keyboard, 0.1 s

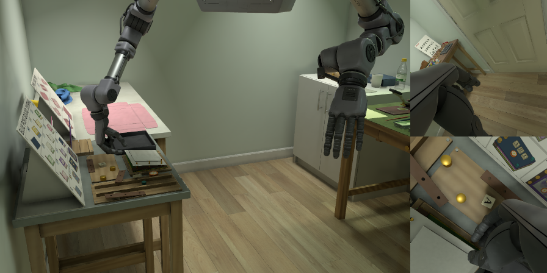R -317 539 1392, 71 65 27, -60 76 -24, 14, tips 15 32 125, 22 61 125, 5 62 125, -11 40 65, -27 38 59. L 310 329 878, 0 100 0, 43 0 91, 96, tips 15 12 123, 26 -105 124, 5 -106 125, -16 -106 122, -40 -102 103. Base. Camera 595, 0 33 94, 100 0 0

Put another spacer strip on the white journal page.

R> d4 r5 s16 k2 q4 j2
